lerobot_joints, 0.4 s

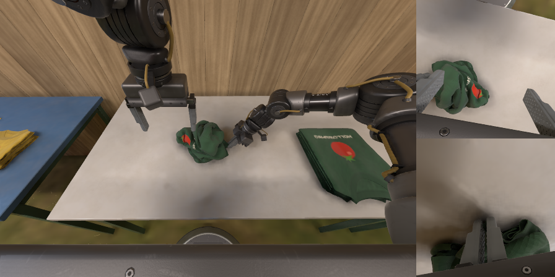R joints 94 30 -116 97 -38 13 -111, 542 -110 15, 0 50 -86, -100 -1 0, 6. L joints 137 17 -98 122 -69 42 -161, 374 97 313, 0 0 -100, 0 100 0, 110. Torso joints 665. Base. Head 0 50. Camera 127 0 557, 64 0 -77, 0 -100 0
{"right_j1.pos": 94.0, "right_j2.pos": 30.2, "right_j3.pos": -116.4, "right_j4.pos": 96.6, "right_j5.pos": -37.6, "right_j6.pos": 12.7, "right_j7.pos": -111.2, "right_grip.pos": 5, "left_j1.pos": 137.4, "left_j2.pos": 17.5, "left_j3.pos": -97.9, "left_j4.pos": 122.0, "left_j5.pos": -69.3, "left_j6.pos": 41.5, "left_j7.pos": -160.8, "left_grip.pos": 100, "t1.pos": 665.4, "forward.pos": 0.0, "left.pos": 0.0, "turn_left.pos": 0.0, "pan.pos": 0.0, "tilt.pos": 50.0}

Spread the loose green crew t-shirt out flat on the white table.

{"right_j1.pos": 95.2, "right_j2.pos": 30.8, "right_j3.pos": -115.4, "right_j4.pos": 97.9, "right_j5.pos": -38.3, "right_j6.pos": 13.0, "right_j7.pos": -109.7, "right_grip.pos": 0, "left_j1.pos": 137.4, "left_j2.pos": 19.1, "left_j3.pos": -98.1, "left_j4.pos": 123.0, "left_j5.pos": -69.8, "left_j6.pos": 41.4, "left_j7.pos": -158.5, "left_grip.pos": 100, "t1.pos": 665.4, "forward.pos": 0.0, "left.pos": 0.0, "turn_left.pos": 0.0, "pan.pos": -0.1, "tilt.pos": 50.0}
